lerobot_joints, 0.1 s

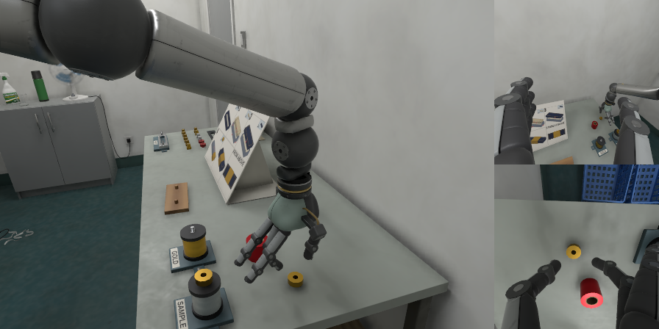R joints 70 58 -93 54 -67 3 -69, 533 -564 70, 1 1 -100, -92 40 0, 48, tips 0 -34 145, 23 101 130, 0 32 147, -23 103 129. L joints 88 48 -62 135 -39 -25 -155, 517 -43 613, 59 -79 -16, -80 -60 2, 126, tips 0 76 145, 23 -74 147, 0 -74 147, -23 -74 147. Torso joints 850. Base. Camera 131 -853 476, 65 65 -39, 69 -72 -5
{"right_j1.pos": 69.5, "right_j2.pos": 57.5, "right_j3.pos": -92.5, "right_j4.pos": 53.7, "right_j5.pos": -66.8, "right_j6.pos": 3.3, "right_j7.pos": -69.4, "right_grip.pos": 38, "right_thumb_x.pos": 0.0, "right_thumb_y.pos": -33.9, "right_thumb_z.pos": 144.6, "right_index_x.pos": 23.0, "right_index_y.pos": 101.3, "right_index_z.pos": 130.4, "right_middle_x.pos": 0.0, "right_middle_y.pos": 31.5, "right_middle_z.pos": 146.5, "right_ring_x.pos": -23.0, "right_ring_y.pos": 103.1, "right_ring_z.pos": 128.6, "left_j1.pos": 87.9, "left_j2.pos": 48.2, "left_j3.pos": -61.8, "left_j4.pos": 134.6, "left_j5.pos": -39.3, "left_j6.pos": -25.1, "left_j7.pos": -155.0, "left_grip.pos": 100, "left_thumb_x.pos": 0.0, "left_thumb_y.pos": 75.7, "left_thumb_z.pos": 144.9, "left_index_x.pos": 23.0, "left_index_y.pos": -74.1, "left_index_z.pos": 146.5, "left_middle_x.pos": 0.0, "left_middle_y.pos": -74.1, "left_middle_z.pos": 146.5, "left_ring_x.pos": -23.0, "left_ring_y.pos": -74.1, "left_ring_z.pos": 146.5, "t1.pos": 849.5, "forward.pos": 0.0, "left.pos": 0.0, "turn_left.pos": 0.0}

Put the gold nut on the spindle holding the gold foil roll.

{"right_j1.pos": 69.5, "right_j2.pos": 56.2, "right_j3.pos": -92.8, "right_j4.pos": 50.3, "right_j5.pos": -67.0, "right_j6.pos": 4.1, "right_j7.pos": -69.5, "right_grip.pos": 38, "right_thumb_x.pos": 0.0, "right_thumb_y.pos": -33.3, "right_thumb_z.pos": 144.5, "right_index_x.pos": 23.0, "right_index_y.pos": 102.9, "right_index_z.pos": 128.9, "right_middle_x.pos": 0.0, "right_middle_y.pos": 32.0, "right_middle_z.pos": 146.6, "right_ring_x.pos": -23.0, "right_ring_y.pos": 102.5, "right_ring_z.pos": 128.3, "left_j1.pos": 87.9, "left_j2.pos": 48.2, "left_j3.pos": -61.8, "left_j4.pos": 134.7, "left_j5.pos": -39.3, "left_j6.pos": -25.1, "left_j7.pos": -154.9, "left_grip.pos": 100, "left_thumb_x.pos": 0.0, "left_thumb_y.pos": 75.8, "left_thumb_z.pos": 144.9, "left_index_x.pos": 23.0, "left_index_y.pos": -74.1, "left_index_z.pos": 146.5, "left_middle_x.pos": 0.0, "left_middle_y.pos": -74.1, "left_middle_z.pos": 146.5, "left_ring_x.pos": -23.0, "left_ring_y.pos": -74.1, "left_ring_z.pos": 146.5, "t1.pos": 849.6, "forward.pos": 0.0, "left.pos": 0.1, "turn_left.pos": 0.0}
